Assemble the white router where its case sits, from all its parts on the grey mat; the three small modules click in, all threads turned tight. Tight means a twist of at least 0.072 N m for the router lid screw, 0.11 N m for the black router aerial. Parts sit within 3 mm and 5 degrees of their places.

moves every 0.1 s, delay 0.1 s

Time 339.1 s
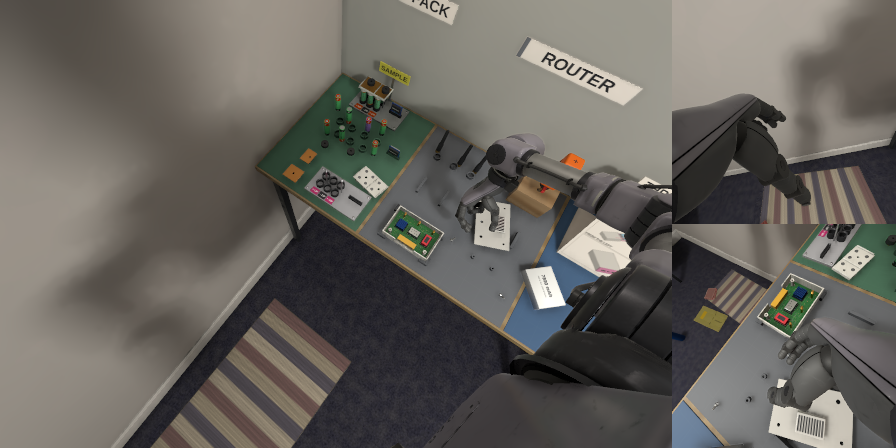C569 R598703327528572436418552523044t515517624i523576625m505577625r489540566l473538560e625611290 L440674194501595530592510463096t515512623i526395624m505394625r484394622l460398603e518612114

R524499507509495517500
R523499507511495515500
R524499507514496514500
R524500506515496512500
R523502506516497510500
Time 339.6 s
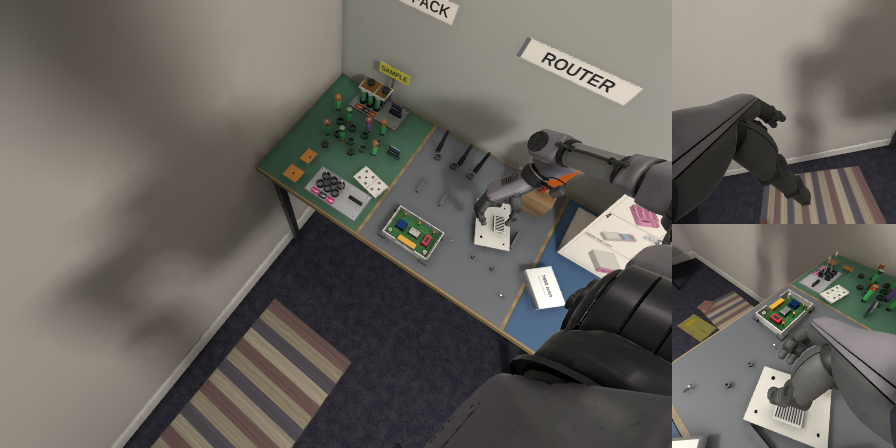C569 R610703331511588454405523523044t515517624i523576625m505577625r489540566l473538560e629600293 L440674194501595530592510463096t515512623i526395624m505394625r484394622l460398603e518612114

R522505506518497508500
R521508505519498507500
R518512503519498505500
R513517501518498503500
R508519499516498501500
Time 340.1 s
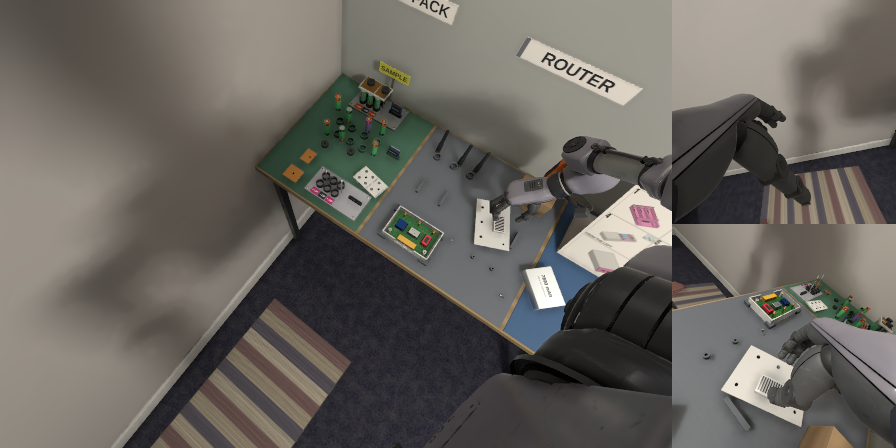C569 R620707335500599485403504523044t515517624i523576625m505577625r489540566l473538560e632596292 L440674194501596530592510463096t515512623i526395624m505394625r484394622l460398603e518612114

R503519499513499501500
R500514499508499500500
hold
hold
hold
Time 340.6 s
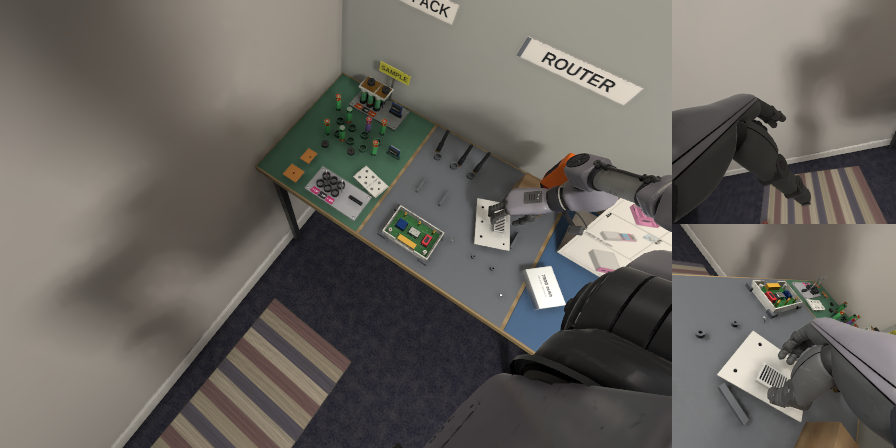C567 R618712339500600500402500522044t515517624i523576625m505577625r489540566l473538560e629599291 L436671199501596530592511463096t515512623i526395624m505394625r484394622l460398603e513610119

R501505501
R501511502
R500513501
R500511500
R500509500
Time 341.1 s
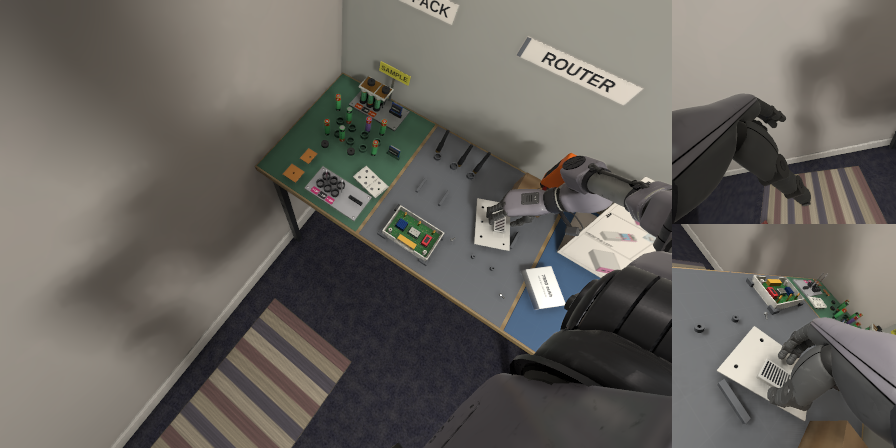C569 R621718336500600500402500521044t515517624i523576625m505577625r489540566l473538560e630606286 L440674194501596530592511463096t515512623i526395624m505394625r484394622l460398603e518612114

R500508500
hold
hold
hold
Rt500503500i500497500m500497500
Rt500507500i499494500m500493500
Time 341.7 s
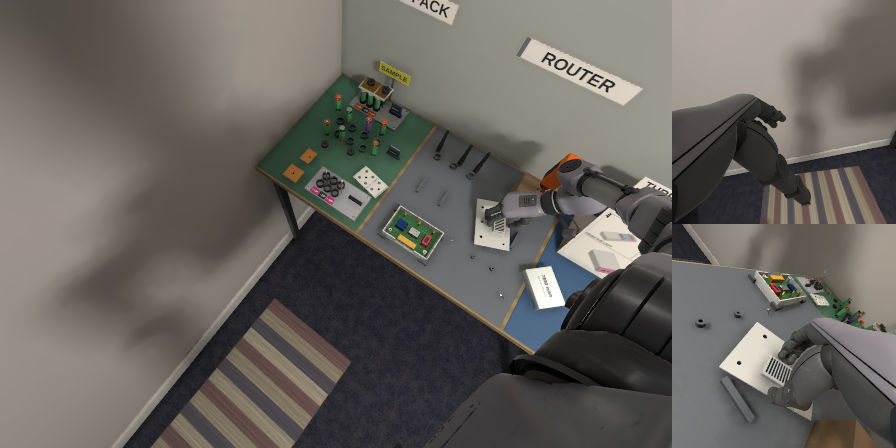C569 R621720336500600500402500521044t515517624i523576625m505577625r489540566l473538560e628610286 L440674194501596530592511463096t515512623i526395624m505394625r484394622l460398603e518612114

Rt500510500i499491500m500490500
Rt500504500i500499500m500499500l500500499
Rt501514497i500494499m500494498r500500498l500500498
Rt503527491i499488496m500489495r500500497l500500497
Rt503532488i499483495m500484493r500500497
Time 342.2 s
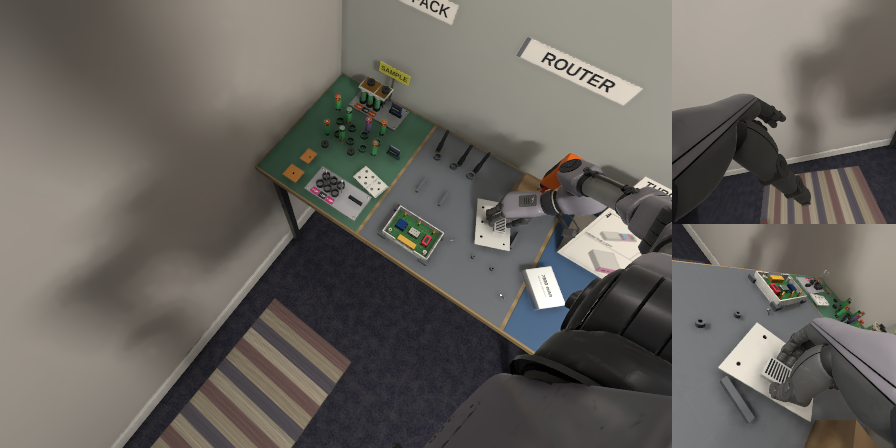C569 R621720336500600500402500521031t515525624i523570625m505570625r489540566l473538559e628610286 L440674194501596530592511463096t515512623i526395624m505394625r484394622l460398603e518612114

Rt503530489m500484494r500500497l500500498
Rt503531488i499482495m500483494r500500497l500500498
Rr500500497l500500498
Rr500500497l500500498
hold
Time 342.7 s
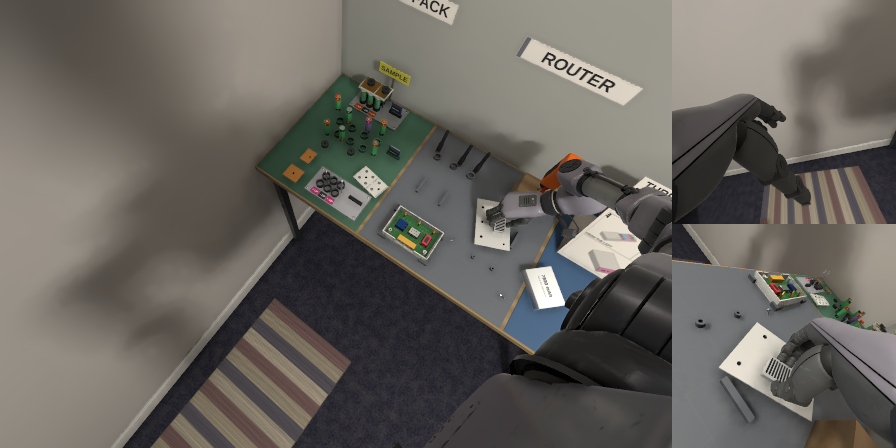C569 R621720336500600500402500521028t514526624i522569625m505569625r489540560l473538555e628610286 L440674194501596530592511463096t515512623i526395624m505394625r484394622l460398603e518612114

Rr500501497l500501498
R500495501499502501500
R499485501498504501500
R496478502497507501500t504530488m500484494r500501499l500501498
R490478503494511502500
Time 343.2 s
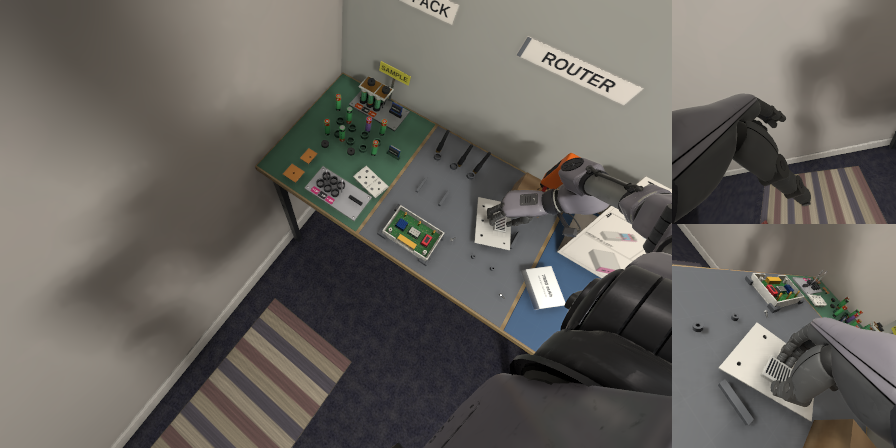C567 R618715340499600499403499525028t514526624i522569625m505569625r488541557l473539553e626605290 L436671199501596530592511463096t515512623i526395624m505394625r484394622l460398603e513610119

R484483504492515503500
R479489504491516503500
R477493505492516503500
R476495505492516502500t505531488m500483494r500501500l500501500
R476497506492517501500
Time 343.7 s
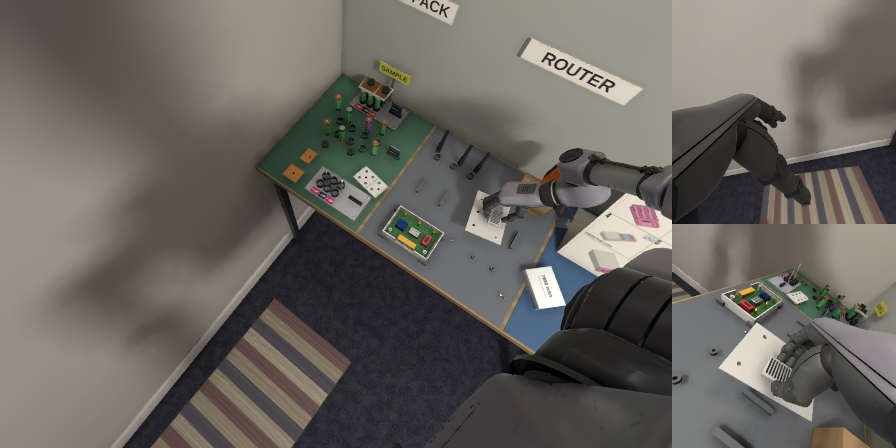C569 R613710337494599487412500547028t514526624i522569625m505569625r488542556l472540551e633596290 L440674194501596530592510463096t515512623i526395624m505394625r484394622l460398603e518612114

R477499505492516500500
R477500505492516500500
R476500505492516499500
R476501505493516498500t503530489i499483495m500485494
R475501505494516498500
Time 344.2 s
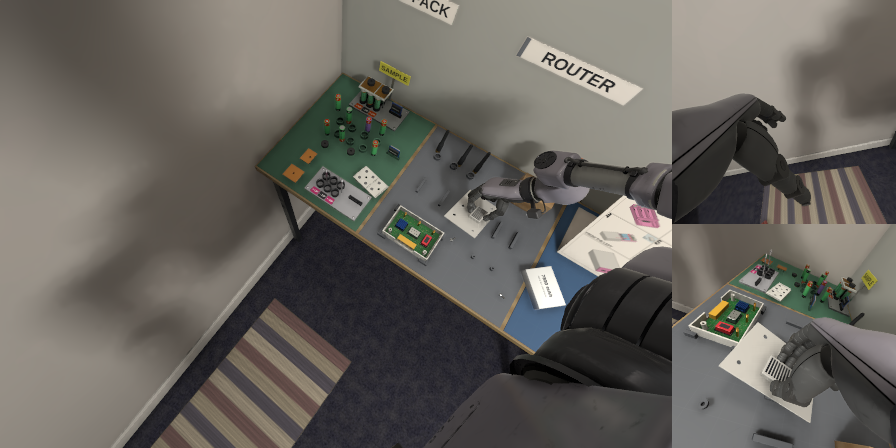C569 R600709339488596475428509569028t515526624i522569625m505569625r488543556l472540551e633595290 L440674194501596530592511463096t515512623i526395624m505394625r484394622l460398603e518612114

R475500505495516498500
R475499505495516497500
R476499505496516496500
R476500505497516495500
R476501505498516495500
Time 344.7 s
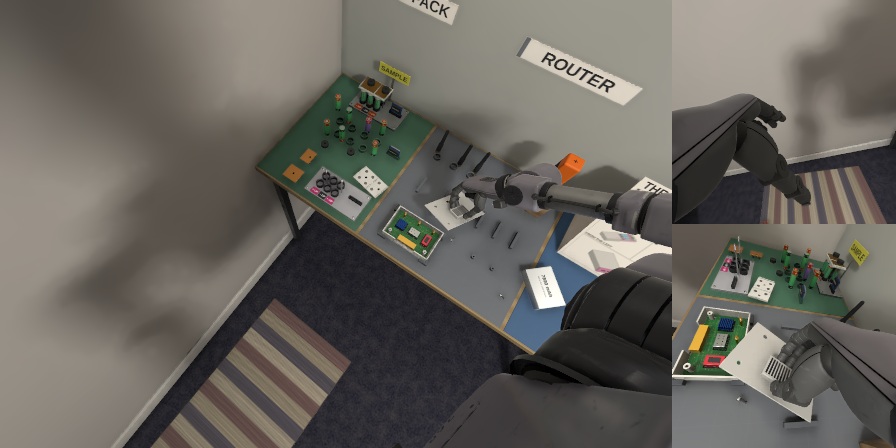C569 R587709342485594469451520585028t515526624i522569625m505569625r488543556l472540551e634603283 L440674194501596530593511463096t515512623i526395624m505394625r484394622l460398603e518612114

R475501505498516495500
R475500505499516495500
R476500505500516494500t503529489i499484495
R476500504500516494500
R475500503501516494500
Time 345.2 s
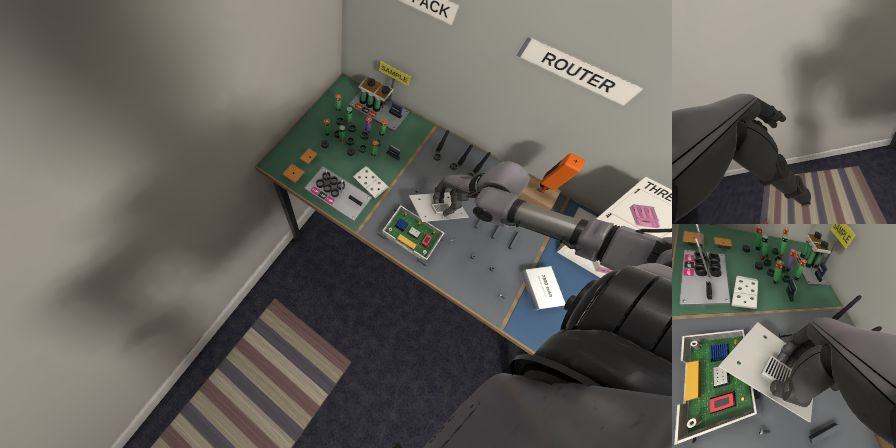C569 R575709344485594470478526594028t515526624i522569625m505569625r488543556l472540551e627618274 L440674194501596530592511464096t515512623i526395624m505394625r484394622l460398603e518612114

R475500503502516493500
R475500501502516493500
R474500498503516494500
R475500495504516493500
R478500489505516493500
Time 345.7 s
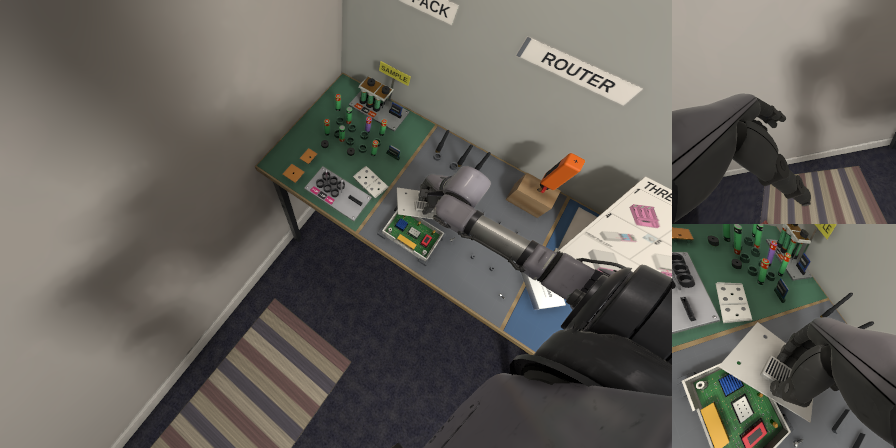C569 R562709345488597477509524597028t515526624i522569625m505569625r488543556l472540551e611636266 L440674194501596530593511464096t515512623i526395624m505394625r484394622l460398603e518612114

R482500484505516494500
R487500478506516494500
R494500476506516494500
R498501474506516494500
R500502475507516495500
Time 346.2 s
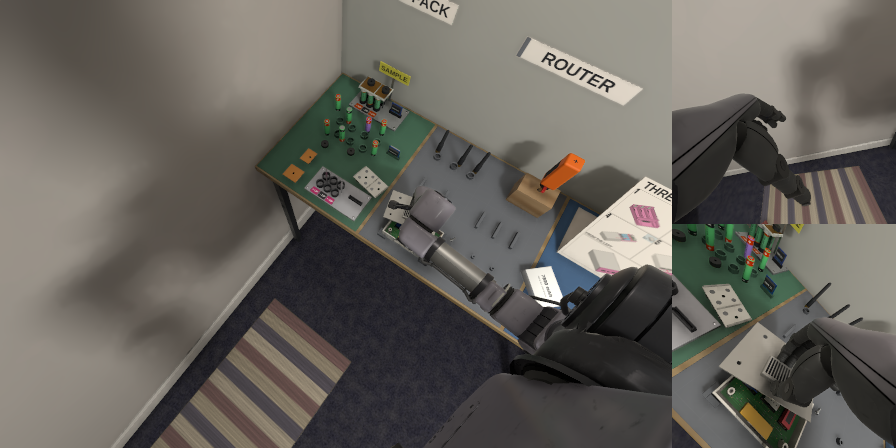C569 R554709337494599489539513591028t515526624i522569625m505569625r488543556l472540551e593647251 L440674193501596529593511464096t515512623i526395624m505394625r484394622l460398603e518612114

R500505477507514495500
R500509482505511496500
R499509489503507498500
R500505495
hold
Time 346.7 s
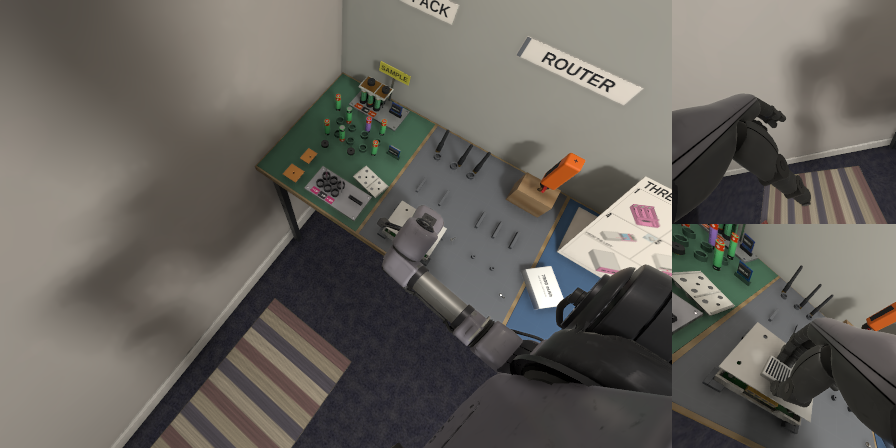C567 R551709332500600499559501581028t515526624i522569625m505569625r488543556l472540551e580647243 L436671199501596530592511463096t515512623i526395624m505394625r484394622l460398603e513610119

hold
hold
R499501501
R500502500500499499500
R500504500500499498500
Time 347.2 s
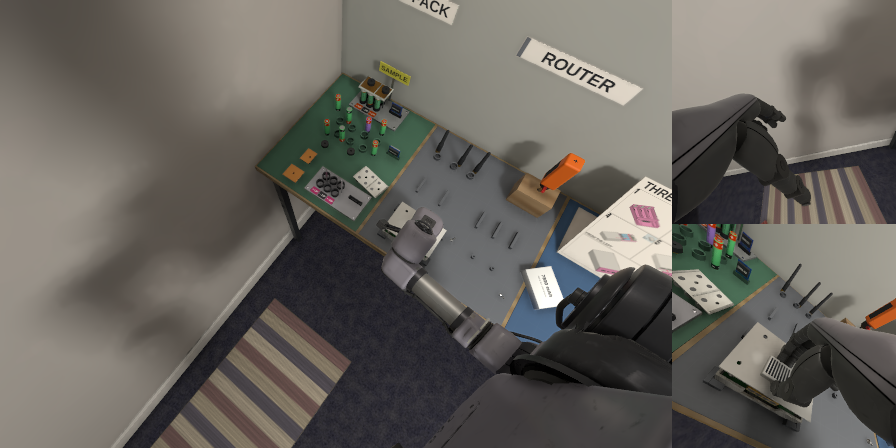C569 R554712327500600500559500581028t515526624i522569625m505569625r488543556l472540551e584650238 L440674194501596530592510463096t515512623i526395624m505394625r484394622l460398603e518612114

R500504499
R499504500
R500504500
R500504500
R500504500
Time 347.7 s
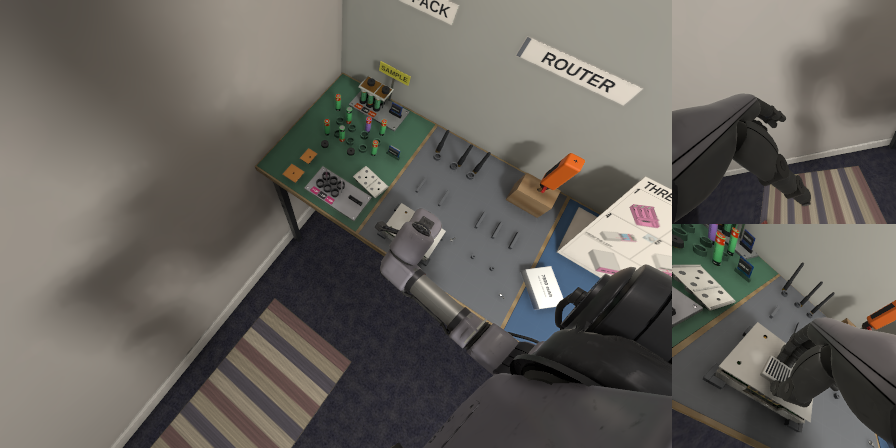C569 R554714327501600500558499582028t515526624i522569625m505569625r488543556l472540551e583650238 L440674194501596530592511463096t515512623i526395624m505394625r484394622l460398603e518612114

R500504500
R500504500
R500503500
R500503500
R500503500
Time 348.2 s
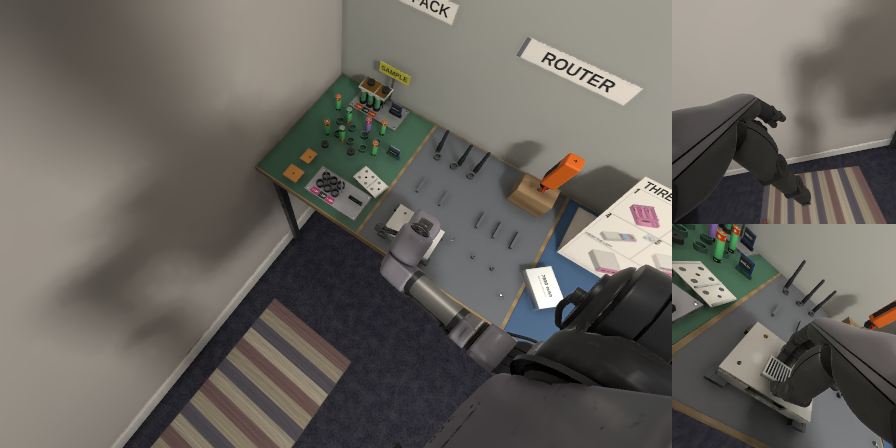C569 R554716327501600500558499582028t515526624i522569625m505569625r488543556l472540551e582650239 L440674193501596530592511463096t515512623i526395624m505394625r484394622l460398603e518612114

Rt503531489m500485494
Rt504532488i499484496
R500500500
hold
hold
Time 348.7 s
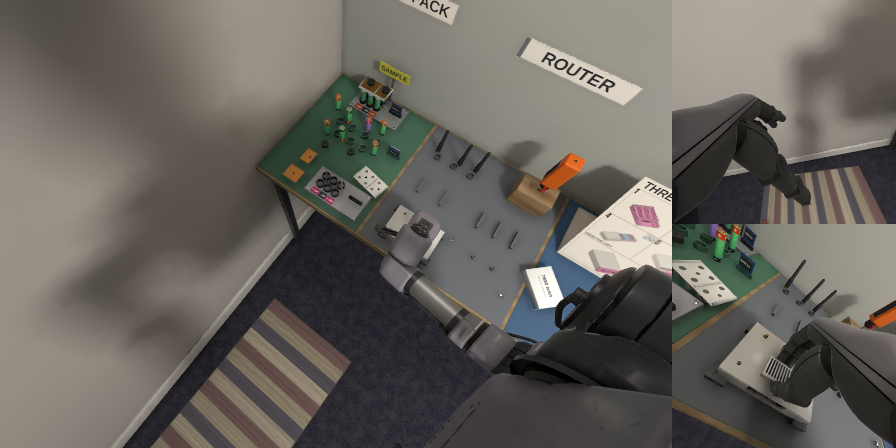C569 R554717326501600500558499582028t515526624i522569625m505569625r488543556l472540551e582650239 L440674194501596530592511463096t515512623i526395624m505394625r484394622l460398603e518612114

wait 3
Rt502519495i499491498m500491497
Rt500502500i500499500m500499500
Rt500499500i500501500m500501500
hold
Rt500500499i500501500m500501500
Ri500501500
Rt500496500i500505500m500504500
Rt500495501m500505500r500498504l500498504
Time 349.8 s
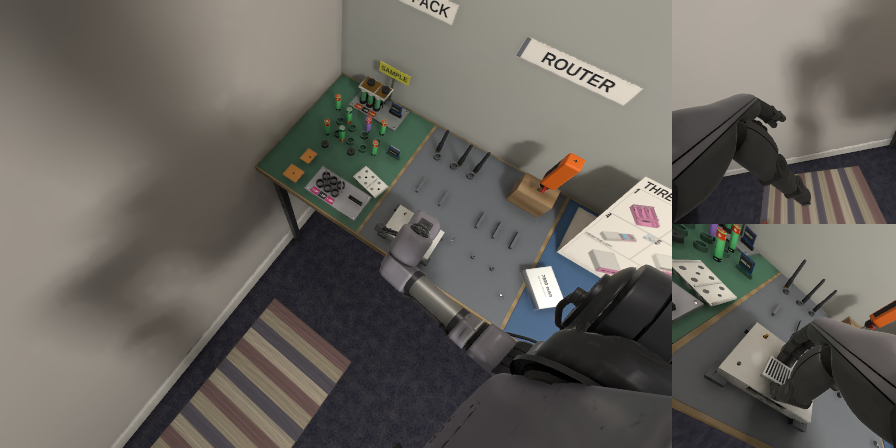C569 R554717326501600500558499582034t514523623i523571625m505571625r488543556l472540551e582650239 L440674194501596530592511463096t515512623i526395624m505394625r484394622l460398603e518612114

Ri500503500m500503500r500497506l501497505
Rt501499500i500499500r500498507l501498506
R500495500i500499500r500499505l500499504
R500485500r500500504l500500503
R501477500
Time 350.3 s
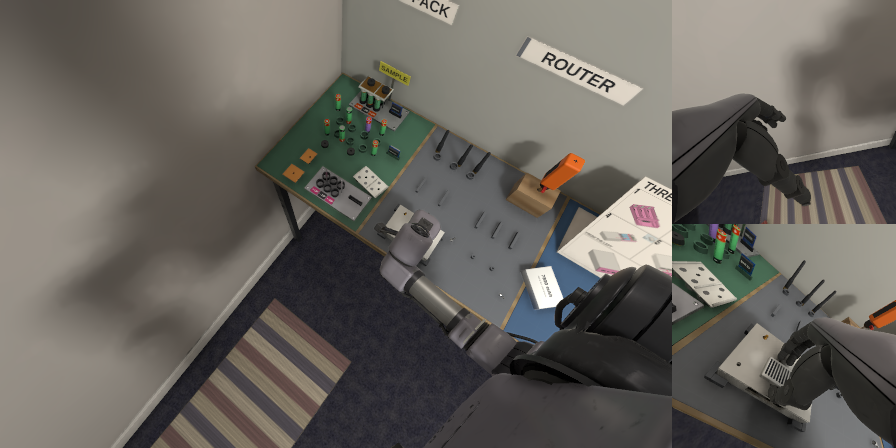C569 R554715326501600500558499582041t515519624i523574625m505575625r489540564l473538558e582650239 L440674194501596530592511463096t515512623i526395624m505394625r484394622l460398603e518612114

R501475500
R500480500
R499489500
hold
R500500500
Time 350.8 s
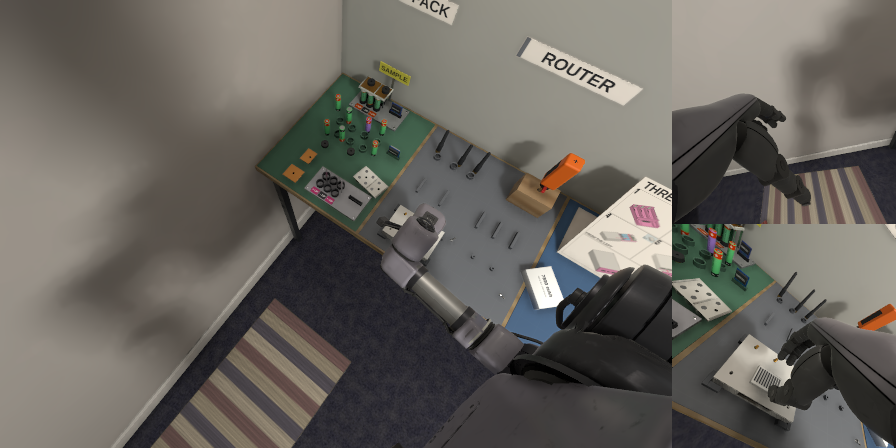C569 R554706326501600500558499582040t515519624i523574625m505575625r489540566l473538559e584649238 L440674194501596530592511463096t515512623i526395624m505394625r484394622l460398603e518612114

hold
Ri500501500m500499500
Rt500494502i501508502m500490495
Rt500483502i502519502m500479482
Rt500474500i503525500m500472463
Rt500476497i502521497m500481457
Rm500491474
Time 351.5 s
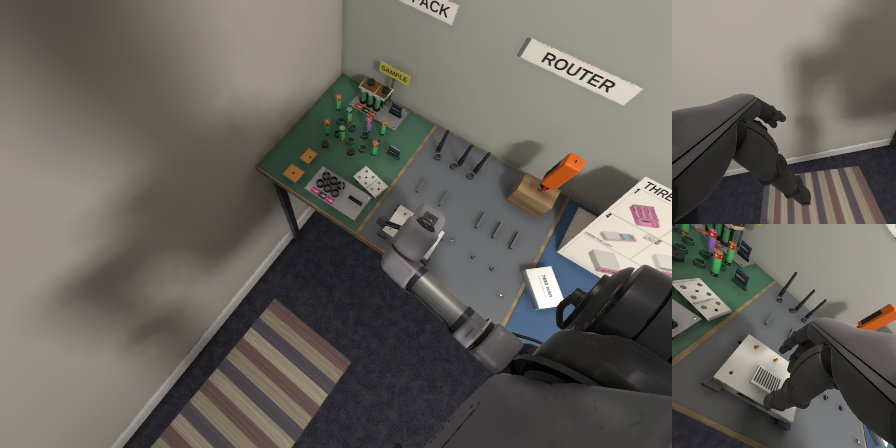C569 R554706326501600500558499582055t515502626i525593627m505552604r489540566l473538559e584649238 L440674194501596530592511463096t515512623i526395624m505394625r484394622l460398603e518612114

Rm500499488
Rm500500496
hold
hold
hold
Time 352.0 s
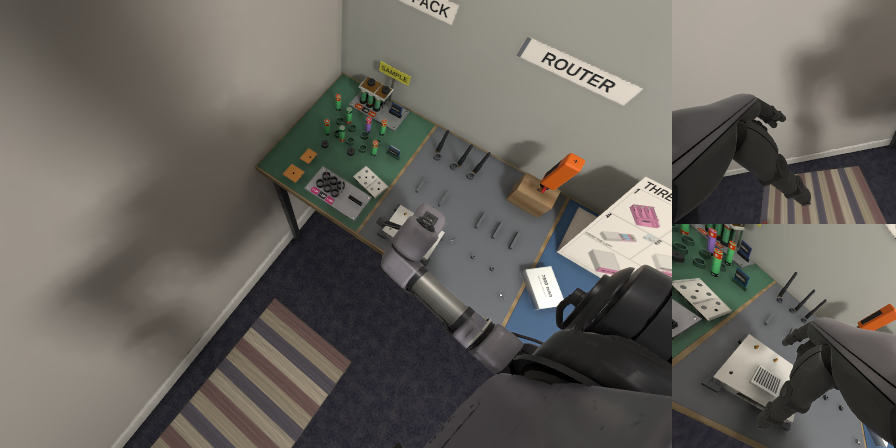C569 R554706326501600500558499582071t515488623i526605625m505544575r489540566l473538559e584649238 L440674194501596530592511463096t515512623i526395624m505394625r484394622l460398603e518612114

hold
R503499500500493500500t500509502i499493501
R506498500500486500500t500512502i499490501
R509500499500478500500t500514501i499488501
R508502499500471501500t500512495i499490497
R508504498500467501500t500510491i499490493
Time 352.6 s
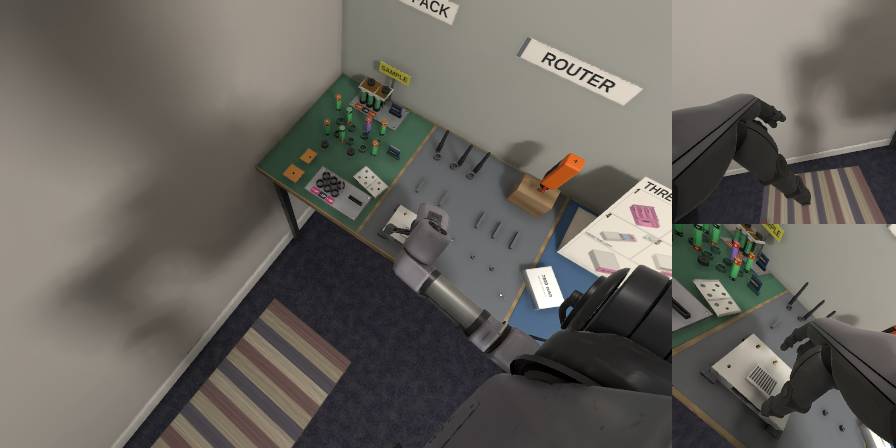C569 R556706326501600500538500593051t515502625i525592626m505544575r489540566l473538559e591647237 L440674194501596530592510463096t515512623i526395624m505394625r484394622l460398603e518612114

R508503499500467500500t500509487i499490488
R508504499500467500500t500509488i499491487
R508504499500467501500t500510492i499491491
R509504498500467501500t500510497i499491496
R508503499500467501500t500510499i499490499
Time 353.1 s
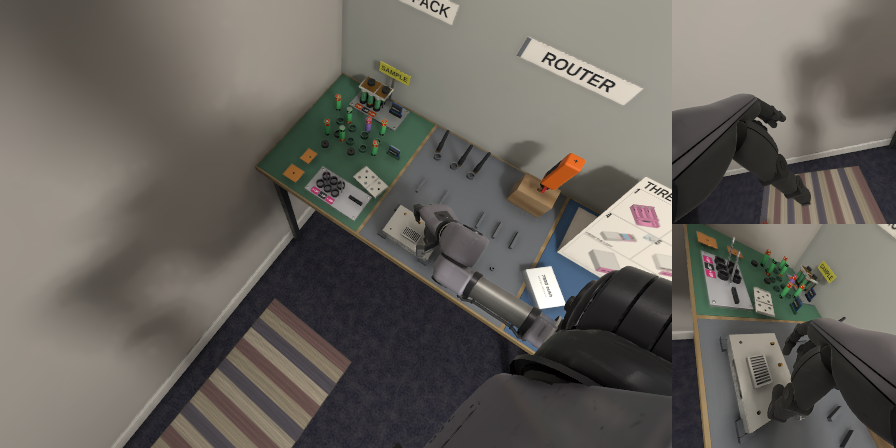C569 R561708326501600500480500598026t515518609i523575610m505544575r489540566l473538559e612637239 L440674194501596530592510463096t515512623i526395624m505394625r484394622l460398603e518612114

R508504499500467501500t500510500i499489500
R508504499500466501500t500500499i500499499m500500499
R508504499500467500500t501505498i500494497m500500497r500500498l500500499
R508504500500467500500t500496500i500497500m500500499r500500501l500500501
R508504500500468500500t500500501m500500501r500500501l500500501
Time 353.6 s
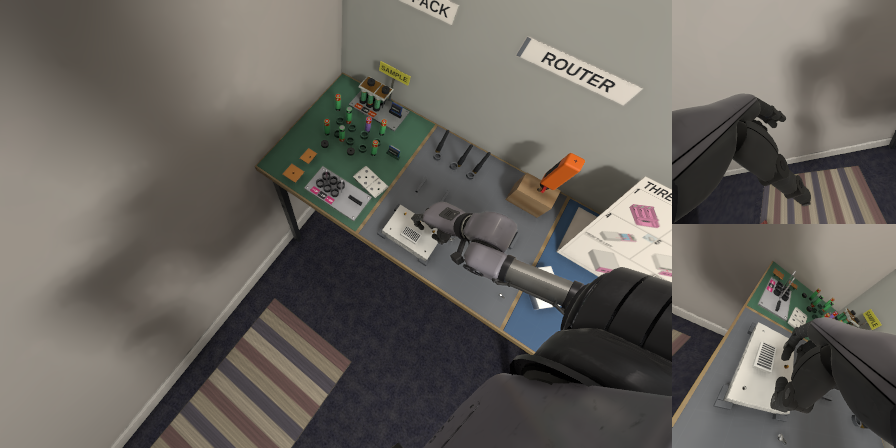C569 R564710325500600501429499570011t516528607i522564608m505544573r489540565l473538559e627624252 L440674194501595530592510463096t515512623i526395624m505394625r484394622l460398603e518612114

R508505499499466500500t500501501i500499502
R508505499499466500500
R507504499499467500500t500503500
R507504499499466500500t500508497i499492496m500500498r500500498l500500498
R507503498499467500500t500501500i500500499m500499500r500500499l500500499
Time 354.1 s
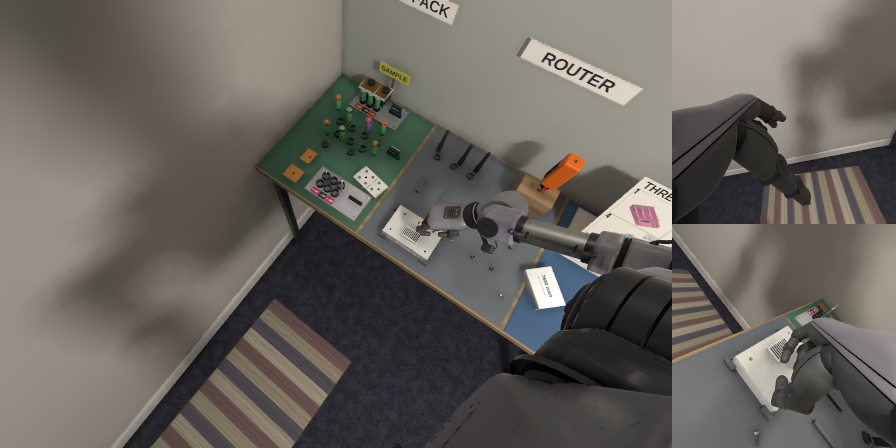C569 R569713325500600501402500520009t516529608i522562610m505544574r489540566l473538560e632614271 L440674194501596530592510463096t515512623i526395624m505394625r484394622l460398603e518612114

R506503498499466500500t500500501i500502501m500500501r500500501l500500501
R507504498499466500500t500498501m500500501r500500501l500500501
R507505499499466500500
R507505499499466500500
R507505498499467500500
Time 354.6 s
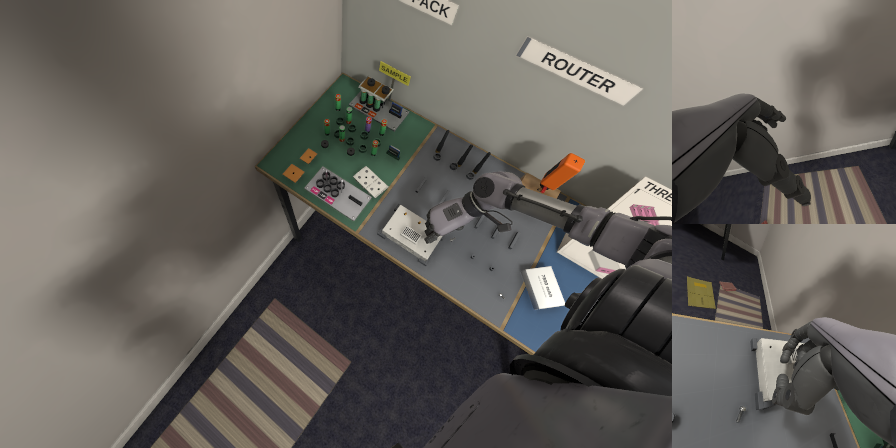C569 R572715324499600501408500461007t516531608i522562610m505543574r489540566l473538560e626616280 L440674194501596530592511463096t515512623i526395624m505394625r484394622l460398603e518612114

R507504498499467499500
R507505498499466499500
R507505499500467499500
R507505499500467499500
R508505499500467499500
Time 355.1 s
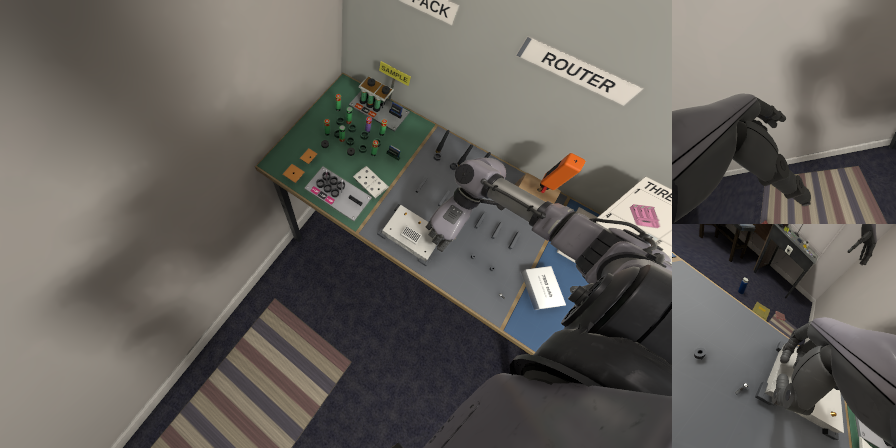C569 R576717323498600500445499417007t516531608i522562610m505543574r489540566l473538560e615627282 L440674194501596530592511463096t515512623i526395624m505394625r484394622l460398603e518612114

R507505499500467499500
R507505499500467498500
R506506498500467498500
R506506498500469499500
R506507499500475499500
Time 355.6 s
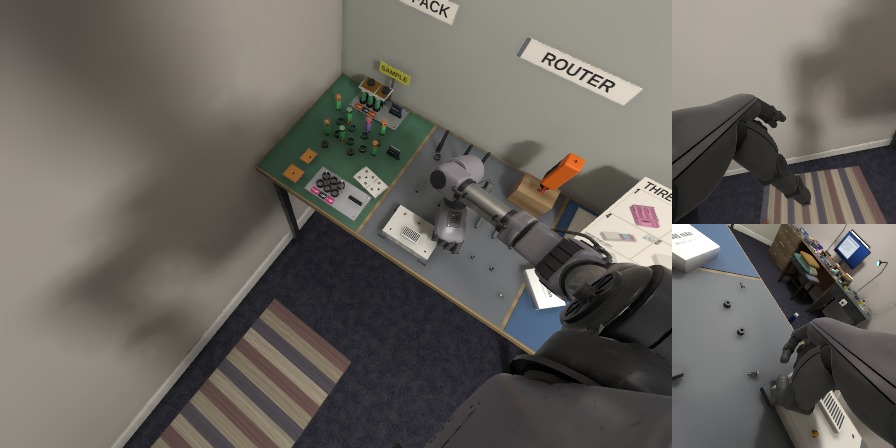C569 R579720323499600500500500400007t516531608i522562610m505543574r489540566l473538560e603636281 L440674194501596530592511464096t515512623i526395624m505394625r484394622l460398603e518612114

R505507500501482499500
R502505500501490499500
R501503499
hold
hold
